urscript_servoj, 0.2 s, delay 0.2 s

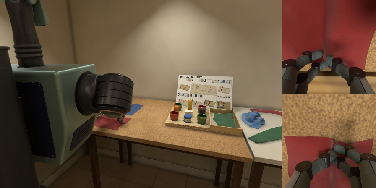R joints 57 -20 40 -9 -97 -156, 647 -27 28, 0 4 -100, -99 14 0, 0, tips 0 6 142, 12 17 145, -12 5 146. L joints 58 -8 41 -5 -101 -1, 667 166 29, -3 3 -100, -99 12 4, 0, tips 0 2 145, 12 -20 145, -12 -8 148. Torso joints 636. Base. Camera -329 -415 510, 93 23 -28, 24 -97 -2
servoj([1.0001, -0.3534, 0.6899, -0.1546, -1.7005, -2.7269]) # right
rq_move(255) # right
set_thumb([0.000, 0.006, 0.142]) # right
set_index([0.012, 0.017, 0.145]) # right
set_middle([-0.012, 0.005, 0.146]) # right
servoj([1.0207, -0.1355, 0.7069, -0.0947, -1.7639, -0.0185]) # left
rq_move(255) # left
set_thumb([0.000, 0.002, 0.145]) # left
set_index([0.012, -0.020, 0.145]) # left
set_middle([-0.012, -0.008, 0.148]) # left
set_torso([0.636])
set_base([0.000, 0.000, 0.0000])

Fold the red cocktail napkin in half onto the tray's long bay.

servoj([1.0062, -0.3562, 0.7119, -0.1549, -1.7279, -2.7279]) # right
set_thumb([0.000, 0.010, 0.140]) # right
set_middle([-0.012, -0.003, 0.143]) # right
servoj([1.0199, -0.1332, 0.7522, -0.0862, -1.8034, -0.0226]) # left
set_thumb([0.000, -0.009, 0.139]) # left
set_index([0.012, -0.021, 0.145]) # left
set_middle([-0.012, 0.007, 0.142]) # left
set_base([0.000, 0.000, 0.0002])
